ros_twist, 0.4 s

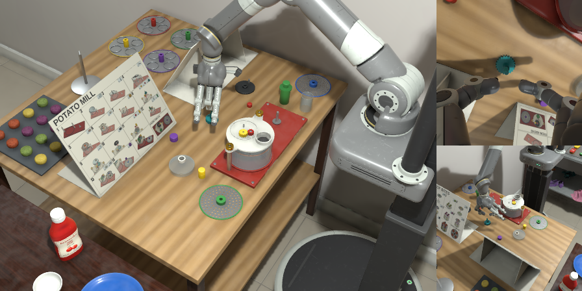R 665 -12 91, -3 6 -100, -39 92 7, 28, tips 0 -27 158, 30 125 157, 0 25 160, -30 125 157. Camera -149 1188 1373, 38 -58 -72, -84 -55 0

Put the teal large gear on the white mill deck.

twist: {linear: {x: 0.001, y: 0.000, z: -0.052}, angular: {x: 0.00, y: 0.00, z: 0.00}}
gripper: {position: 0.028}
thumb: {thumb_x: 0.000, thumb_y: 0.000, thumb_z: 0.000}
index: {index_x: 0.000, index_y: 0.000, index_z: 0.000}
middle: {middle_x: 0.000, middle_y: 0.000, middle_z: 0.000}
ring: {ring_x: 0.000, ring_y: 0.000, ring_z: 0.000}
